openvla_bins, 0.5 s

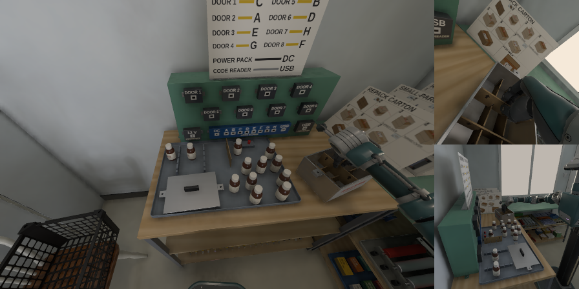R 505 85 605, 9 70 71, 94 -30 18, 0, tips 15 40 124, 23 52 126, 5 52 125, -10 43 56, -22 42 51. Base. Camera 579, 0 -73 -69

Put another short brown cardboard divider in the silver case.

127 129 132 128 127 127 1 128 128 128 128 128 128 128 128 128 128 128 128 128 128 128 128 128 128
